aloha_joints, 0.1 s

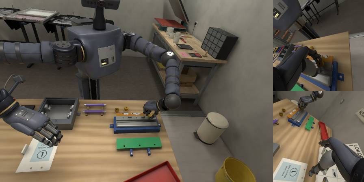R joints 80 116 -76 118 119 -62 -40, 330 -462 196, 0 0 -100, 80 60 0, 96, tips 15 -12 123, 21 106 124, 4 106 125, -13 107 122, -28 104 102. L joints 88 6 -103 62 123 -101 -129, 486 24 68, 1 0 -100, 100 -8 1, 19, tips 13 -30 124, 24 -65 125, 7 -63 125, -10 -40 63, -21 -39 57. Torso joints 708. Base. Camera 733 -495 670, -46 64 -61, 74 66 13
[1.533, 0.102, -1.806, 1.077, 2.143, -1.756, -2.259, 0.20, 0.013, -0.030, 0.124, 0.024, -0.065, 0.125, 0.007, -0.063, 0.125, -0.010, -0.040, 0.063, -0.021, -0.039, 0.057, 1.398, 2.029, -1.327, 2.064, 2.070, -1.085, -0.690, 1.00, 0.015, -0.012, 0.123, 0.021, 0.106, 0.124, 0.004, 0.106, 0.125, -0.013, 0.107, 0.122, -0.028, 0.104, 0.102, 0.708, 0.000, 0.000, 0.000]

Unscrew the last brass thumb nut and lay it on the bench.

[1.524, 0.254, -1.777, 1.206, 2.234, -1.508, -1.851, 0.05, 0.017, -0.045, 0.120, 0.023, -0.058, 0.124, 0.006, -0.058, 0.122, -0.010, -0.040, 0.061, -0.020, -0.039, 0.054, 1.398, 2.029, -1.327, 2.064, 2.070, -1.086, -0.689, 1.00, 0.015, -0.012, 0.123, 0.021, 0.106, 0.124, 0.004, 0.106, 0.125, -0.013, 0.107, 0.122, -0.028, 0.104, 0.102, 0.708, 0.000, 0.000, 0.000]
